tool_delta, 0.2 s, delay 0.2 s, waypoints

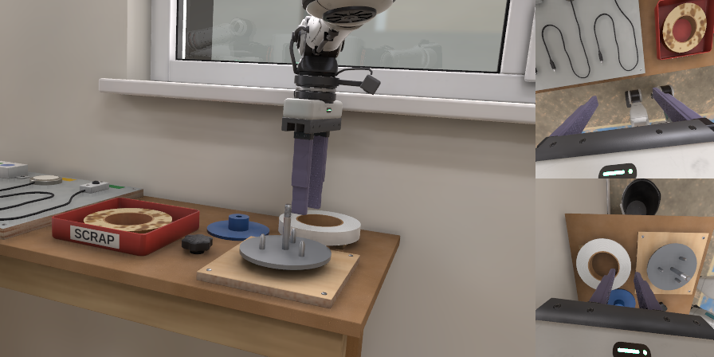R 74 182 778, -1 100 0, -48 -1 -88, 44. L -475 73 732, 0 100 0, 93 0 -37, 128. Base. Camera 253, 1 18 98, 100 -6 0

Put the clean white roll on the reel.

R503498507501501498500 L500500500 B500500500
